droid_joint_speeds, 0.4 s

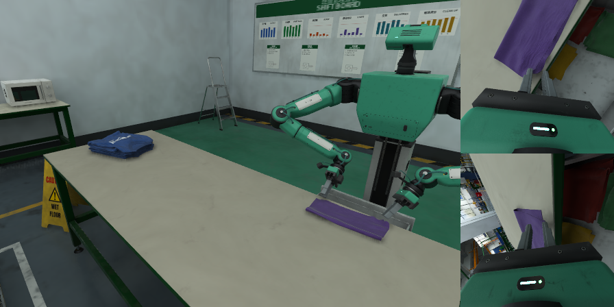R joints 70 32 -124 124 -2 -87 27, 484 -121 831, 79 2 -61, -61 -3 -79, 22. L joints 63 53 -108 126 11 -47 -148, 471 139 832, 54 -38 -75, -83 -38 -40, 21. Torso joints 687. Base. Camera 1565 293 1459, -68 -64 -37, -69 73 0

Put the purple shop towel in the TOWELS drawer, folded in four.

[0.15, 0.05, 0.10, 0.13, 0.48, 0.12, -0.12, 0.76, 0.07, -0.04, 0.08, 0.10, 0.44, -0.31, 0.22, 0.78, -0.001, 0.000, 0.000, 0.000]
